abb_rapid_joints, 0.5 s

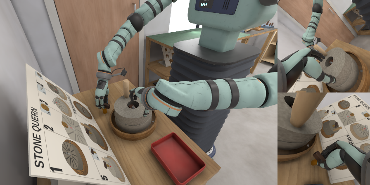R joints 53 22 -62 54 72 -42 3, 566 -67 847, 2 -4 -100, 71 70 -1, 9, tips 12 26 104, 17 49 105, 4 47 105. L joints 39 32 -38 71 120 -75 -53, 479 94 925, 0 -29 -96, -1 96 -29, 63, tips 13 -1 105, 18 -77 106, 4 -77 105. Torso joints 370. Base. Camera 681 425 1262, -42 -70 -58, -86 51 1
T_ROB_R: MoveAbsJ [52.5,21.8,-61.8,53.5,72.1,-42.0,3.1], vmax, fine, tool0;
T_ROB_R: g_MoveTo 8.9;
T_ROB_R: Set_thumb [12.4,26.5,104.3];
T_ROB_R: Set_index [17.1,48.5,105.1];
T_ROB_R: Set_middle [3.7,47.5,105.5];
T_ROB_L: MoveAbsJ [39.2,32.3,-38.5,71.2,120.1,-74.8,-53.0], vmax, fine, tool0;
T_ROB_L: g_MoveTo 63.0;
T_ROB_L: Set_thumb [13.0,-1.5,104.9];
T_ROB_L: Set_index [17.6,-77.2,105.8];
T_ROB_L: Set_middle [3.5,-76.9,105.3];
Set_torso [370.2];
Set_base [0.0,0.0,0.0];

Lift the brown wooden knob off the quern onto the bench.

T_ROB_R: MoveAbsJ [52.5,21.5,-61.8,53.0,72.4,-42.0,2.6], vmax, fine, tool0;
T_ROB_R: g_MoveTo 7.8;
T_ROB_R: Set_thumb [12.4,25.4,104.3];
T_ROB_R: Set_index [17.1,49.5,105.0];
T_ROB_R: Set_middle [3.6,48.5,105.4];
T_ROB_L: MoveAbsJ [38.3,29.8,-38.1,66.2,119.7,-74.7,-57.7], vmax, fine, tool0;
T_ROB_L: g_MoveTo 63.3;
T_ROB_L: Set_thumb [13.1,-1.2,104.9];
T_ROB_L: Set_index [17.6,-77.4,105.7];
T_ROB_L: Set_middle [3.6,-76.8,105.3];
Set_base [-0.1,0.0,0.0];
